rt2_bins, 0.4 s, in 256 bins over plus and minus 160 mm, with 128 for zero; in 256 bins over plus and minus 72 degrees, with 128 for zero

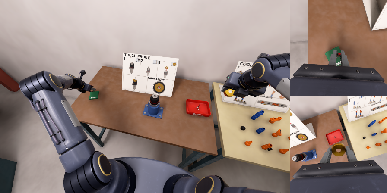R 456 -293 359, 46 -11 -88, -29 -96 -3, 45. L 592 528 73, 52 -13 -84, -25 -97 0, 12. Base. Head 10 50. Camera 48 15 743, 63 11 -77, 18 -98 0

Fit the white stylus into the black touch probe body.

0 128 128 128 128 128 128 177 118 59 157 128 129 121 255 128 128 128 128 128
